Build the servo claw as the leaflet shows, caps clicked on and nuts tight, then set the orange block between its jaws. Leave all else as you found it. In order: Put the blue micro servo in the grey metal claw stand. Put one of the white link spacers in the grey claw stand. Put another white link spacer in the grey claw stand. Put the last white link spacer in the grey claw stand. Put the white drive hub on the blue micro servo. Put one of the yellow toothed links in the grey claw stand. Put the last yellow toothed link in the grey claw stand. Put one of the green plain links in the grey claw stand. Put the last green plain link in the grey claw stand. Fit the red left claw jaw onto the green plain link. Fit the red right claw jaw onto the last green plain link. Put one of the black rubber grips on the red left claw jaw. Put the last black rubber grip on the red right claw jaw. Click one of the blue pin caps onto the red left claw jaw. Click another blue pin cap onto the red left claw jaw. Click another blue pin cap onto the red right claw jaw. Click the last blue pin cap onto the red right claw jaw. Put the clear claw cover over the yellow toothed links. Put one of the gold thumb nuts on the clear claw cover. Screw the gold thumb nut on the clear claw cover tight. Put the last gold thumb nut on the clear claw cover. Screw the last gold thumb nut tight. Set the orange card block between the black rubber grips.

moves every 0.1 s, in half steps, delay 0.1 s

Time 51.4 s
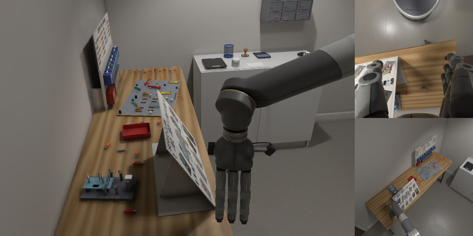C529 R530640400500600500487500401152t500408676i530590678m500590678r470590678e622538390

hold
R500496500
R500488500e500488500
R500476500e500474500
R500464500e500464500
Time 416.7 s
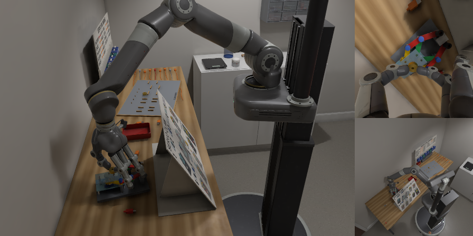C529 R436659450498600502588503452016t500477658i530608670m500516660r470595676e497538508

hold
R501500501497500503500m500487493
R501500501493500504500
R501500501491500505500
R501500501491500505500
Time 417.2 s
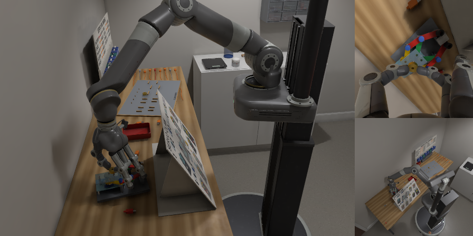C529 R436659450495600498588503452016t500477658i530608670m500516660r470595676e498536510

R501500501493500504500
R501500501494500503500
R501500501496500501500
hold
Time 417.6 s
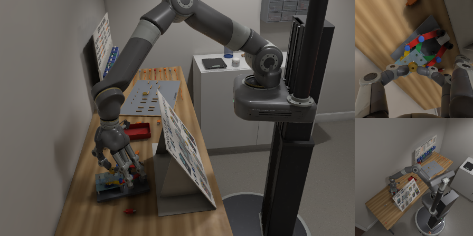C529 R436659450493599493587503452016t500477658i530608670m500516660r470595676e498535513

hold
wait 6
R501502501499500501500
R501506501
R501506501497500500500
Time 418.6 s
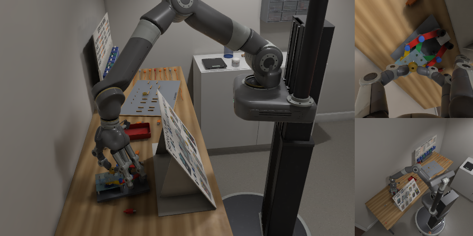C529 R436660450492599493587503452016t500477658i530608670m500516660r470595676e498535514

R500506500
R500502500499500501500
hold
hold
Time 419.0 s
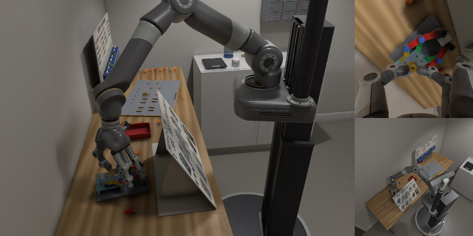C529 R436661450492599491587503452016t500477658i530608670m500516660r470595676e498535514

hold
R500504500
R500506500
R500506500
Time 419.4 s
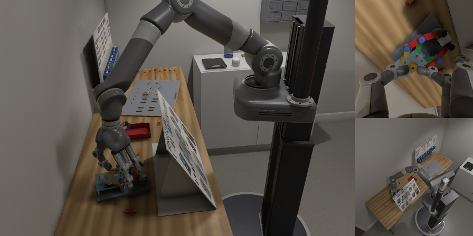C529 R436661450492599491587503451016t500477658i530608670m500516660r470595676e498535514

R499504501
hold
hold
R499504499499538499500
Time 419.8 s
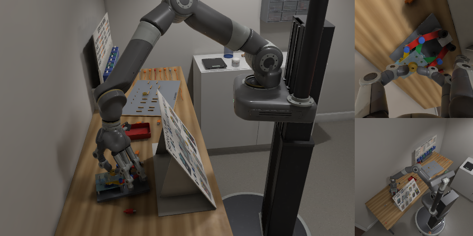C529 R436662450492599491587503451016t500477658i530608670m500516660r470595676e498535514

R499504499499578499500
R499504499500594500500t500508497m500486492
R497504497500596500500
R497504497500600500500
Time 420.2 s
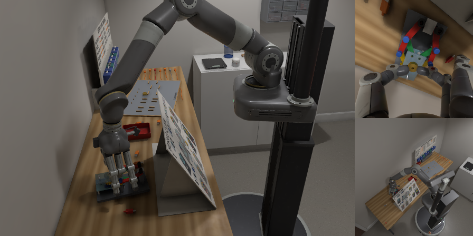C529 R436662450488599496548502412016t500477658i530608670m500516660r470595676e501533507

R497504500500604500500
R497504500500606500500
R497504500500608500500
R496504501500610500500
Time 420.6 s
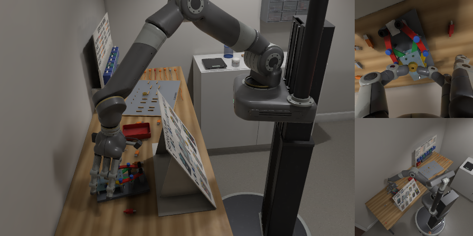C529 R435662450490599507461502408016t500477659i530608670m500516660r470595676e505533493

R496504501500612500500
R497504503500612500500
R497504503500612500500
R497506503500612500500
